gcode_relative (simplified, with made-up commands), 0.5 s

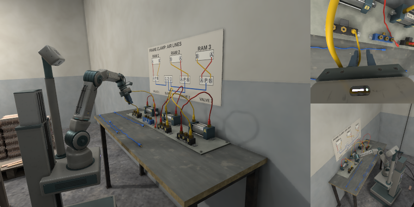R 443 364 158, 34 -17 -92, 44 -84 32, 24. Base. Camera 242 -1088 429, 27 94 -20, 96 -29 -4

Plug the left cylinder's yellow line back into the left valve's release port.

G91 G1 X-3.6 Y-67.1 Z-12.7 A-14.0 B21.7 C4.6 S23.6
M100 (base) 0.1 0.0 0.0
